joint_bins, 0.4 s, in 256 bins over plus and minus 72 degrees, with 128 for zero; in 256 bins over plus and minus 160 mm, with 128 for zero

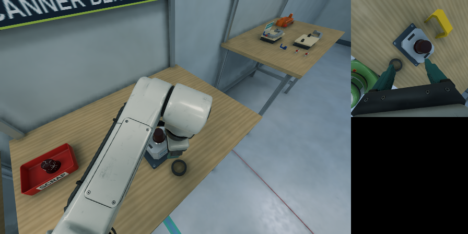R joints -75 67 85 126 -60 -98 63, 714 78 992, 28 6 -96, 92 -31 24, 78. Torso joints 478. Base. Head -26 51. Camera 510 161 1393, 57 -28 -78, -45 -90 0

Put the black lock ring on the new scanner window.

126 125 137 124 123 128 69 211 128 128 128 128 128 128
